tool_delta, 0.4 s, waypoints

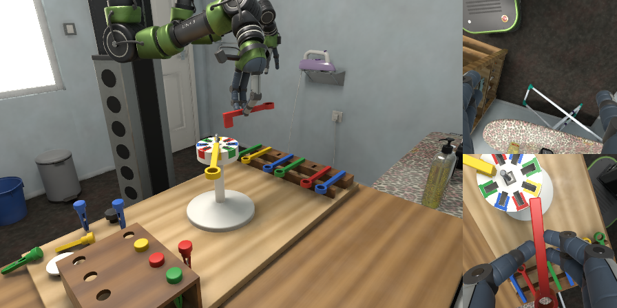R 25 189 695, -15 99 -6, -44 -1 90, 6, tips 0 -12 144, 12 11 146, -12 11 146. L 170 190 1355, 0 100 0, 51 0 86, 126, tips 0 75 145, 12 -74 147, -12 -74 147. Base. Camera 449, -1 41 91, 100 3 0

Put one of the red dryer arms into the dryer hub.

R515486520500507463494t500518490i500483492m500483492 L500500500500500500500 B500500500
